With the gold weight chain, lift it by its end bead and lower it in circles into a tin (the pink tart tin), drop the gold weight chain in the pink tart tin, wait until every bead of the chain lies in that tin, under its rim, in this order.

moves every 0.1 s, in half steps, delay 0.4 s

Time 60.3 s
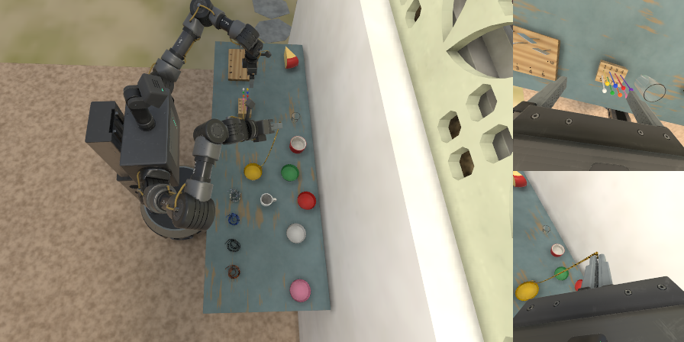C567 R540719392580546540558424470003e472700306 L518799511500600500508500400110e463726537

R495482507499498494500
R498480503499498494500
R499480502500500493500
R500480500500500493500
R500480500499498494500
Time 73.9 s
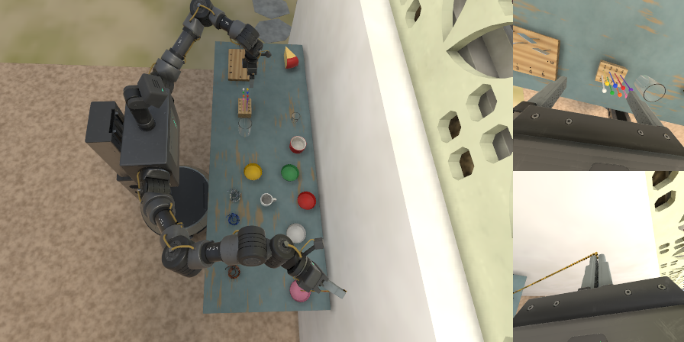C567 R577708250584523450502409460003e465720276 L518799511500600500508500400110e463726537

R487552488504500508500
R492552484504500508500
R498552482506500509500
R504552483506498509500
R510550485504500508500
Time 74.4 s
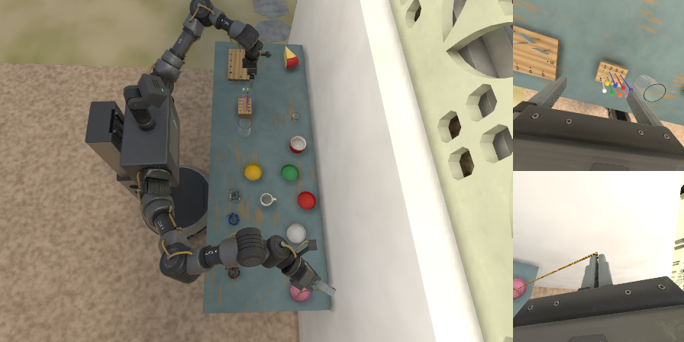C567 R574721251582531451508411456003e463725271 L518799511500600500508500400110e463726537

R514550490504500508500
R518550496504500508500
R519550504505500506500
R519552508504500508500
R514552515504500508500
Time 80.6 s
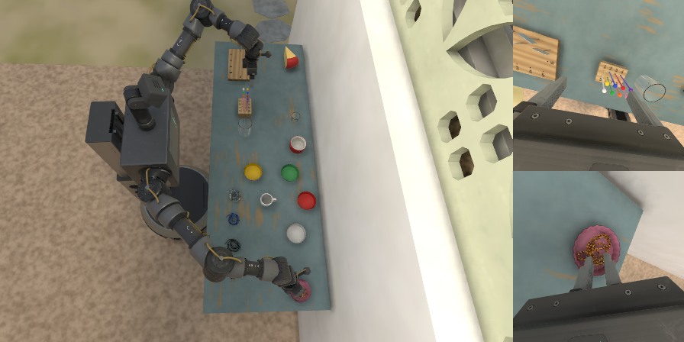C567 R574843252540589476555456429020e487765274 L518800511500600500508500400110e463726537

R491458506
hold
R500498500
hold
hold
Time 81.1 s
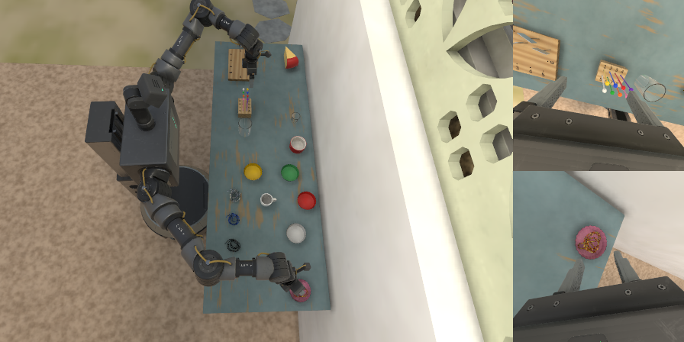C567 R569819255541588476555456429055e480753270 L518799511500600500508500400110e463726537

hold
hold
hold
hold
hold
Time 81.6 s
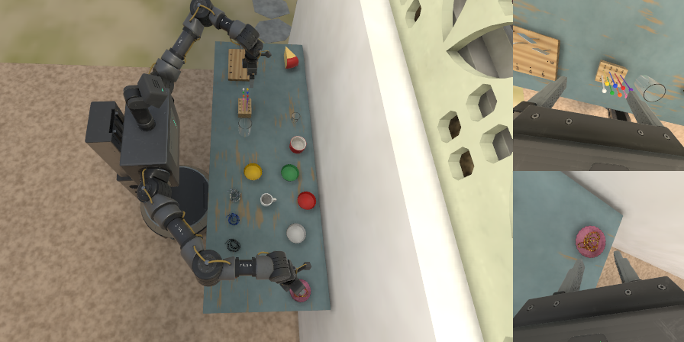C567 R569818255540588476555456429055e480753270 L518799511500600500508500400110e463726537

hold
hold
hold
hold
hold
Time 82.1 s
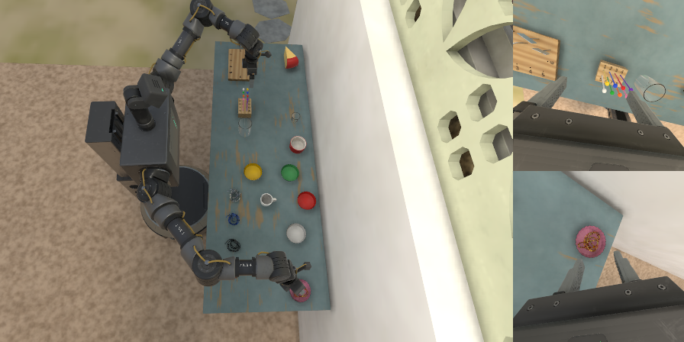C567 R569818255540588476555456429055e480753270 L518799511500600500508500400110e463726537

hold
hold
hold
hold
hold
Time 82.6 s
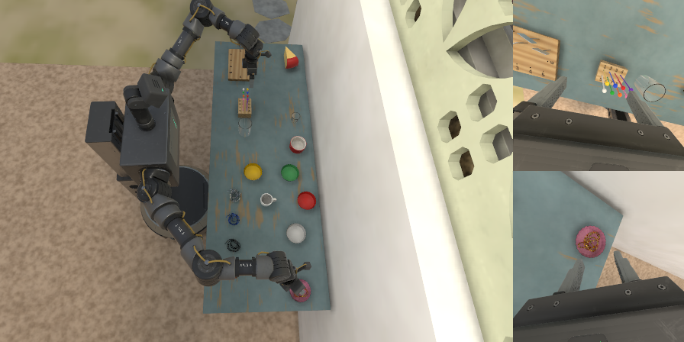C567 R569818255540588476555456429055e480753270 L518799511500600500508500400110e463726537

hold
hold
hold
hold
hold
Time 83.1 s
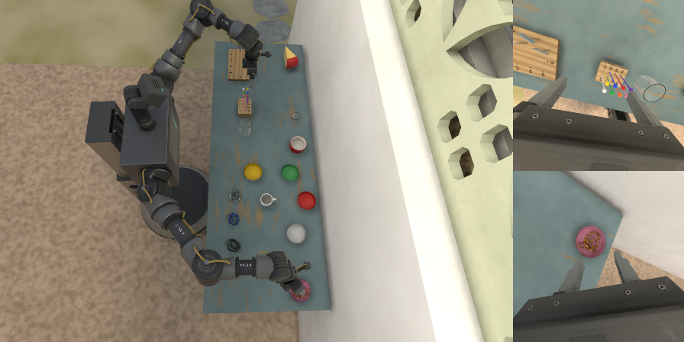C567 R569818255540588476555456429055e480753270 L518799511500600500508500400110e463726537

hold
hold
hold
hold
hold
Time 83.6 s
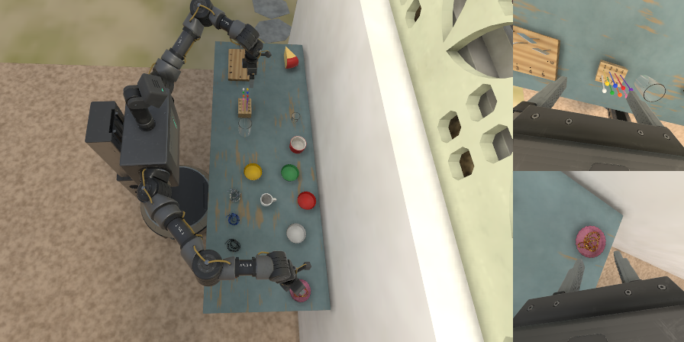C567 R569818255540588476555456429055e480753270 L518799511500600500508500400110e463726537

done
